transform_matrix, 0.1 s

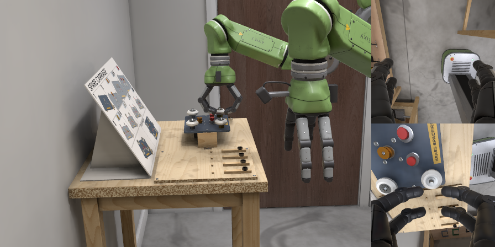R 505 -225 925, 2 14 -99, -99 17 0, 25, tips 19 -21 131, 18 20 131, -18 20 131, -18 -20 131. L 386 363 1009, 0 0 -100, 0 -100 0, 126, tips 18 74 147, 18 -74 147, -18 -74 147, -18 74 147. Base. Camera 584 1164 1336, 2 -95 -30, -100 -1 -5
right matrix: -0.164 -0.986 0.020 0.505 -0.976 0.165 0.143 -0.225 -0.144 0.004 -0.990 0.925; gripper: 0.025; thumb: 0.019 -0.021 0.131; index: 0.018 0.020 0.131; middle: -0.018 0.020 0.131; ring: -0.018 -0.020 0.131
left matrix: 1.000 -0.001 -0.001 0.386 -0.001 -1.000 0.001 0.363 -0.001 -0.001 -1.000 1.009; gripper: 0.126; thumb: 0.018 0.074 0.147; index: 0.018 -0.074 0.147; middle: -0.018 -0.074 0.147; ring: -0.018 0.074 0.147
base: 0.000 0.000 0.000

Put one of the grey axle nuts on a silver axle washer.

right matrix: -0.503 -0.864 0.022 0.509 -0.862 0.503 0.057 -0.221 -0.060 0.010 -0.998 0.941; gripper: 0.045; thumb: 0.019 -0.030 0.132; index: 0.018 0.030 0.131; middle: -0.018 0.030 0.131; ring: -0.018 -0.030 0.131
left matrix: 1.000 -0.001 0.000 0.386 -0.001 -1.000 0.001 0.364 0.000 -0.001 -1.000 1.009
